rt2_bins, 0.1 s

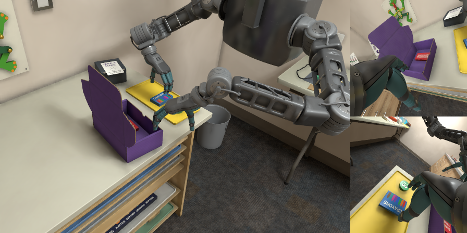R 391 -179 910, 1 0 -100, -12 99 0, 81, tips 15 -1 124, 21 94 125, 4 95 125, -12 95 121. L 566 91 956, 3 -5 -100, -68 73 -6, 96, tips 15 12 123, 21 -104 125, 4 -106 126, -12 -107 122. Base. Camera 1106 613 1577, -57 -55 -61, -73 67 8

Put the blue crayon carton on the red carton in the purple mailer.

0 127 127 127 128 128 128 41 128 128 128 128 128 128 128 128 128 128 128 128 128 128 128 128 128 128 0 128 128 128 128 128 128 128 128 128 128 128 128 128 128 128
